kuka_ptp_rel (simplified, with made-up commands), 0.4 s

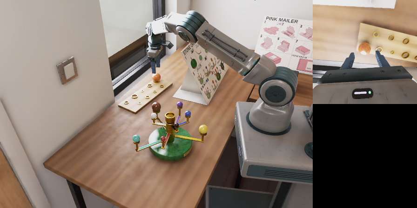R joints 20 61 -40 63 37 68 -49, 577 -413 98, 0 0 -100, 16 99 0, 64. Torso joints 570. Base. Camera 338 831 758, 16 -80 -58, -98 -17 -3

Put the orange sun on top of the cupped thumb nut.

PTP_REL {A1 0.67, A2 0.89, A3 0.46, A4 -0.84, A5 0.21, A6 -0.10, A7 -0.07}
